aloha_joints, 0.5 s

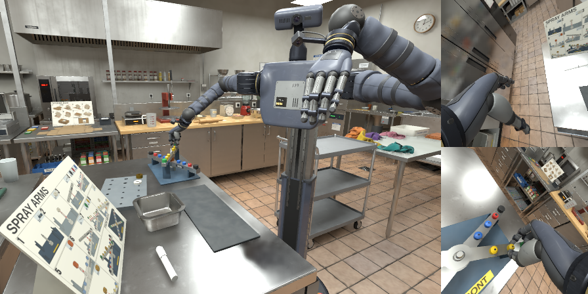R joints 89 128 -123 114 32 -59 102, 150 -668 1025, 0 -1 -100, 1 -100 1, 2, tips 15 35 124, 19 59 125, 7 45 63, -10 43 56, -22 42 51. L joints 81 49 -53 107 63 -97 47, 563 238 1328, 0 0 -100, -100 0 0, 96, tips 15 12 123, 21 -106 124, 4 -106 125, -13 -107 122, -28 -104 102. Torso joints 889. Base. Camera 1100 383 1392, -77 -58 -26, -60 80 1
[1.413, 0.862, -0.927, 1.872, 1.097, -1.691, 0.815, 1.00, 0.015, 0.012, 0.123, 0.021, -0.106, 0.124, 0.004, -0.106, 0.125, -0.013, -0.107, 0.122, -0.028, -0.104, 0.102, 1.547, 2.236, -2.144, 1.985, 0.556, -1.033, 1.779, 0.02, 0.015, 0.035, 0.124, 0.019, 0.059, 0.125, 0.007, 0.045, 0.063, -0.010, 0.043, 0.056, -0.022, 0.042, 0.051, 0.889, 0.000, 0.000, 0.000]

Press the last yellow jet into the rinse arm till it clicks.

[1.414, 0.859, -0.928, 1.869, 1.096, -1.692, 0.815, 1.00, 0.015, 0.012, 0.123, 0.021, -0.106, 0.124, 0.004, -0.106, 0.125, -0.013, -0.107, 0.122, -0.028, -0.104, 0.102, 1.533, 2.239, -2.137, 1.984, 0.570, -1.003, 1.750, 0.10, 0.016, 0.029, 0.124, 0.020, 0.065, 0.126, 0.007, 0.045, 0.063, -0.010, 0.043, 0.056, -0.022, 0.042, 0.051, 0.889, 0.000, 0.000, 0.000]
